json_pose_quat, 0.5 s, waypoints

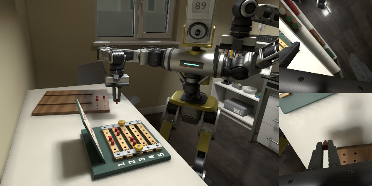R 336 -297 106, -1 0 -100, 68 -73 0, 11. L 317 191 322, 0 0 -100, 0 100 0, 110. Base. Camera 1116 202 486, -84 -41 -35, -45 89 4
{"right": {"position": [0.336, -0.297, 0.106], "rotation": [0.001, 0.930, 0.366, -0.004], "gripper": 0.011}, "left": {"position": [0.317, 0.191, 0.322], "rotation": [0.000, 0.000, 1.000, 0.000], "gripper": 0.110}, "base": [0.000, 0.000, 0.000]}

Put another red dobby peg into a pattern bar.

{"right": {"position": [0.448, -0.142, 0.104], "rotation": [0.000, 0.913, 0.408, 0.000], "gripper": 0.000}, "left": {"position": [0.317, 0.191, 0.321], "rotation": [0.000, -0.001, 1.000, -0.001]}}
